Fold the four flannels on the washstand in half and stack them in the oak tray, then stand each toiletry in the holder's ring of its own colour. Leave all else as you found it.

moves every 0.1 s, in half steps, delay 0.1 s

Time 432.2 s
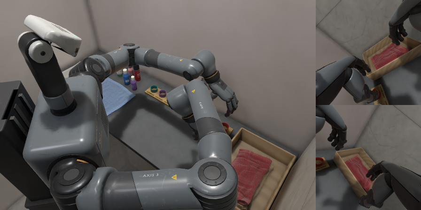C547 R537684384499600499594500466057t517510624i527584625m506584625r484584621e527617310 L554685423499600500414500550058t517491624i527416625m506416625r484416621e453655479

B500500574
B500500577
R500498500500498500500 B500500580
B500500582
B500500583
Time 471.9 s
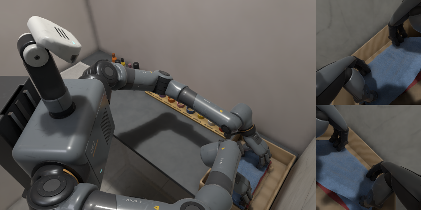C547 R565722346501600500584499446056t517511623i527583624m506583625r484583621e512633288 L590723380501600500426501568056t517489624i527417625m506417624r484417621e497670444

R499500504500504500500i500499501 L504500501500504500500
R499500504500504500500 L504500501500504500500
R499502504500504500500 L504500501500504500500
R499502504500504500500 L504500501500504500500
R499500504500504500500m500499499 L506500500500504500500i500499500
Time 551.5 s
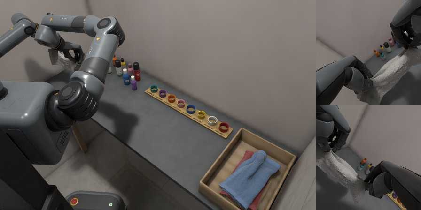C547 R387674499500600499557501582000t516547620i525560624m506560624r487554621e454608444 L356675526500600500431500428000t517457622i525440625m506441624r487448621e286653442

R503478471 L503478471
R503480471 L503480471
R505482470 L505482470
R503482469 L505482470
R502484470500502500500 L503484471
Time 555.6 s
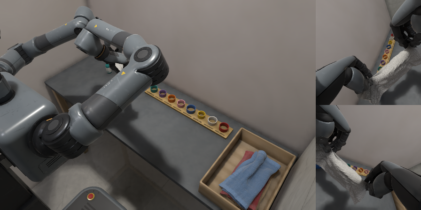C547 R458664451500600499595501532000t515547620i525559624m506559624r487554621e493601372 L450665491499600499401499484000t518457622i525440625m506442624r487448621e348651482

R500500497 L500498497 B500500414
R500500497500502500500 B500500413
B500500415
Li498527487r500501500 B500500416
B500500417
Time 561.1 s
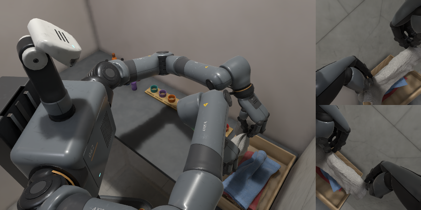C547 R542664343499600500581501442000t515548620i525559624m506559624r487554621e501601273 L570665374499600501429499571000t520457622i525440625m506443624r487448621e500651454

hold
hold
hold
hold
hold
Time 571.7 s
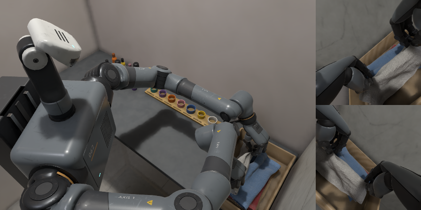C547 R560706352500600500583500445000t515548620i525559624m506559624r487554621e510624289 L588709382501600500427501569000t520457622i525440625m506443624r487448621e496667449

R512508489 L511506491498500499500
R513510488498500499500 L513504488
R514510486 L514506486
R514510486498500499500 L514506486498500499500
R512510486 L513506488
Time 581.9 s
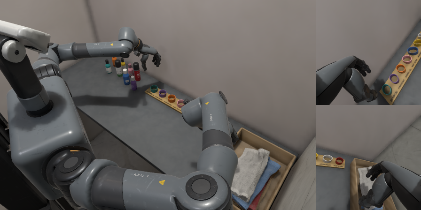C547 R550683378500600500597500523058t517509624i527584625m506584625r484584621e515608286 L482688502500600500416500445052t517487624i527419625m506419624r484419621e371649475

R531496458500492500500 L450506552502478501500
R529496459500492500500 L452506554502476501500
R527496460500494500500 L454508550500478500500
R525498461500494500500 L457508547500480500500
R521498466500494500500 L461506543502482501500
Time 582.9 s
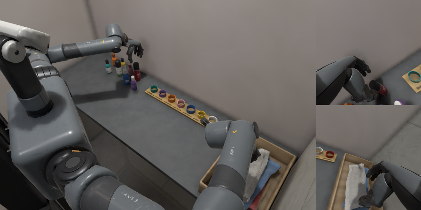C547 R562682360500600500594500534058t517509624i527584625m506584625r484584621e507609272 L461691524500600500439500421052t517487624i527419625m506419625r484419621e362651471

R501500498
hold
hold
L500504503
L500512506503500500500
L499520510
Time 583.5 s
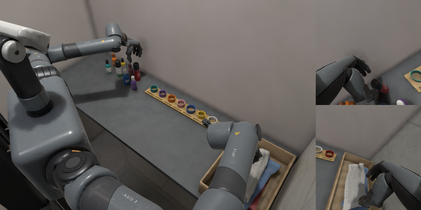C547 R562682359500600500594500534058t517509624i527584625m506584625r484584621e507609272 L461691525500600500440500420052t517487624i527419625m506419625r484419621e362651471

L499526510
L501526508
L500528503
L499528502
L499528502e501506498
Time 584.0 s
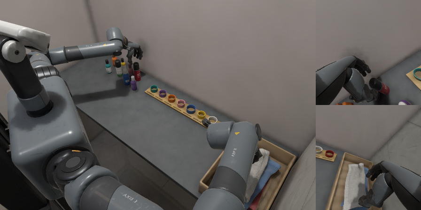C547 R563682360500600500594500534058t517509624i527584625m506584625r484584621e507609272 L461698527500600501440500420052t517487624i527419625m506419624r484419621e363654470

L499528502e501504498
L500528500
L500524500
L500518500
L500508500
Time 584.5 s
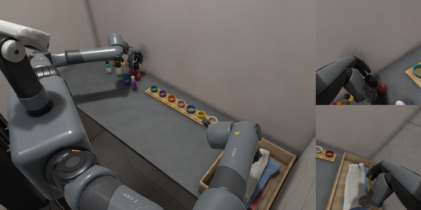C547 R563682360500600500594500534058t517509624i527584625m506584625r484584621e507608272 L461706528500600500440500420052t517487624i527419625m506419625r484419621e363656470

L500502500
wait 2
L501500498m500501500r500504500
L503500497t500495500i500502500r501506500
Lt500498500m500502500r500502500
Lt500495500i500505500m500505500r500505500
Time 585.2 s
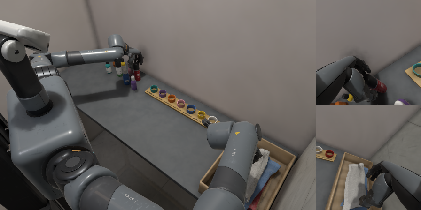C547 R563682360500600500594500534058t517509624i527584625m506584625r484584621e507608272 L461706527500600501440500420048t517485624i527420625m506420625r485423621e363656470

Lt500496500i500505500m500505500r500505500
Lt500496500i500505500m500505500
Lt500496500i500505500m500505500r500505500
Lt500496500i500505500m500505500r500505500
Lt500496500i500505500m500505500r500505500
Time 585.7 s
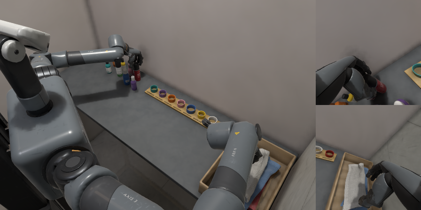C547 R563682360500600500594500534058t517509624i527584625m506584625r484584621e507608272 L461706527500600501440500420037t517480624i526427625m506427625r485429621e363656470

Lt500496500i500505500m500505500r500505500
Lt500496500i500505500m500505500r500505500
Lt500499500i500505500m500505500r500505500
Lt500497500i500501500m500501500r500503500
Lt500491498i500503499m500501499
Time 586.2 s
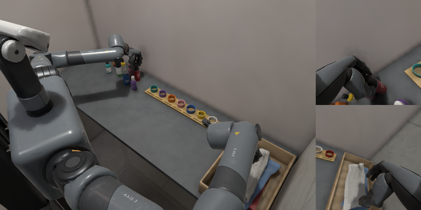C547 R563682359500600500594500534058t517509624i527584625m506584625r484584621e507608272 L461706527500600501440501420029t517478624i525433625m506432625r486437621e363656470

L500500500t501486497i500505499m500502499
Lt501486496i500507498m500503498
Lt501486497i499509498m500506498r500501500
hold
hold
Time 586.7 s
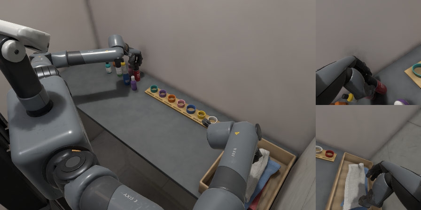C547 R563682360500600500594500534058t517509624i527584625m506584625r484584621e507608272 L461706528500600501440500420026t517475623i525433625m506431625r486438621e363656470

Lr500501500
L500498500
L500490500
L500482500
L498476499
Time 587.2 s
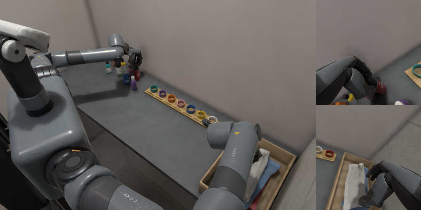C547 R563682360500600500594500534058t517509624i527584625m506584625r484584621e507608272 L461704528500600501440500420026t517475624i525433625m506431625r486439621e363655470

L498470499
L500470497
L501468496500502500500
L508468488500504500500
L518468479500504500500
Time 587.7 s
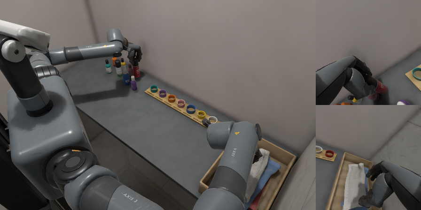C547 R562682360500600500594500534058t517509624i527584625m506584625r484584621e507608272 L462696526500600501439501421026t517475624i525433625m506431625r486439621e363652471

L531470463500504500500
L541472451500504500500
L548476446500506500500e524490515
L549484445500508500500e527492515
L549492445498508499500
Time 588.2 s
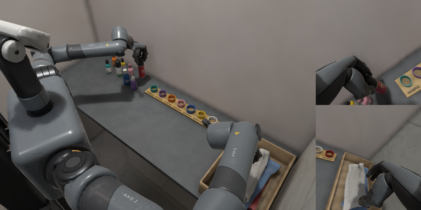C547 R563682359500600500594500534058t517509624i527584625m506584625r484584621e507608272 L473690514500600501435501424026t517475624i525433625m506431625r486439621e368650474

L547494448498510499500
L548496449500510500500
L551496449500510500500t503487497
L553496450498510499500
L553496450498510499500
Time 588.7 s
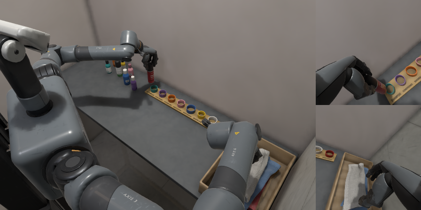C547 R563682360500600500594500534058t517509624i527584625m506584625r484584621e507608272 L486689500500600500429500430026t518475624i525433625m506432625r486439621e378653477

L553498450500510500500
L554498452500510500500
L556498450500510500500
L556498450500508500500
L554498452498508499500
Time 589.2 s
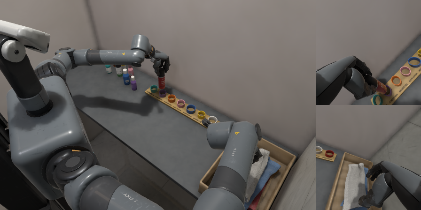C547 R563682360500600500594500534058t517509624i527584625m506584625r484584621e507608272 L501689486500600501423500436026t518475624i525433625m506432624r486439621e392659478

L554498452498510499500
L554498452501510498500t500486497
L554498452501510498500
L553500450500510500500
L553500450500508500500
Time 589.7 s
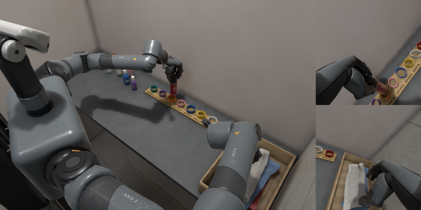C547 R563682360500600500594500534058t517509624i527584625m506584625r484584621e507608272 L516688473500600501417500444026t517475624i525433625m506432625r486439621e408663476

L554500452498508499500
L556498450498508499500
L556500450500508500500e558498484
L556500450500508500500
L556500450501508498500
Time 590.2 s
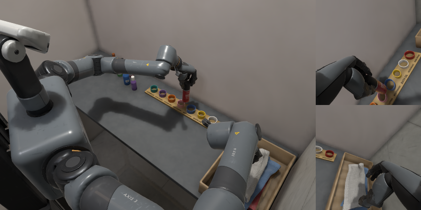C547 R563682360500600500594500534058t517509624i527584625m506584625r484584621e507608272 L531689460500600500413500450026t517475624i525433625m506432625r486439621e424664471

L556502450501508498500
L556502450498508499500
L554500452498508499500
L553502453500508500500
L556502453501508498500
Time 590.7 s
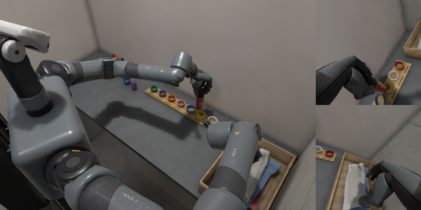C547 R563682360500600500594500534058t517509624i527584625m506584625r484584621e507608272 L546689447500600500410500457026t517475624i525433625m506432625r486439621e440663463

L553504453501508498500
L552504455500508500500
L549504458498508499500
L544502461498508499500
L538504464501506498500
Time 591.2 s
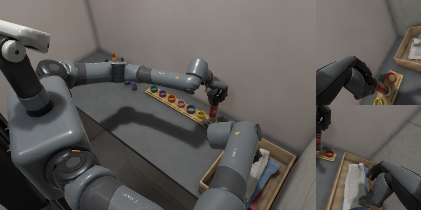C547 R563682359500600500594500534058t517509624i527584625m506584625r484584621e507608272 L560691435500600500407500464026t517475624i525433625m506432625r486439621e452660453

L534504469501506498500
L530508473e525486477
L527514478498504499500
L521516481498504499500
L517520486500504500500
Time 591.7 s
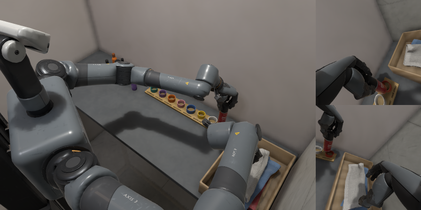C547 R563682359500600500594500534058t517509624i527584625m506584625r484584621e507608272 L568694428500600500405500468026t517475624i525433625m506432625r486439621e458658446

L513514488
L509510492
L505506494
hold
hold
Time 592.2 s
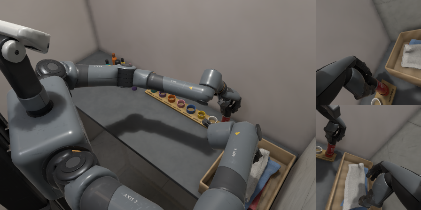C547 R563682359500600500594500534058t517509624i527584625m506584625r484584621e507608272 L571696426500600500405500469026t517475624i525433625m506432625r486439621e460658443

L499498502500502500500
hold
hold
hold
L500500503
L503500505
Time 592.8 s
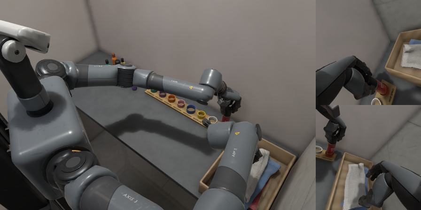C547 R563682359500600500594500534058t517509624i527584625m506584625r484584621e507608272 L571696426500600500405500469026t517475624i525433625m506432625r486439621e460658443

L503502505
L500504503
L499506502
L500508500
L500510500t502487497
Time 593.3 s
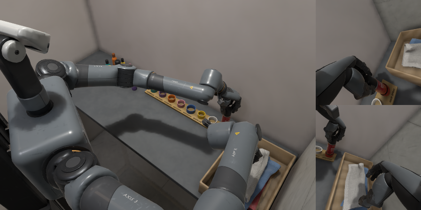C547 R563682359500600500594500534058t517509624i527584625m506584625r484584621e507608272 L571698427500600500405500469026t517475624i525433625m506432625r486439621e460658443

L500512500
L500512500
L500510500
L498510499
L498510499
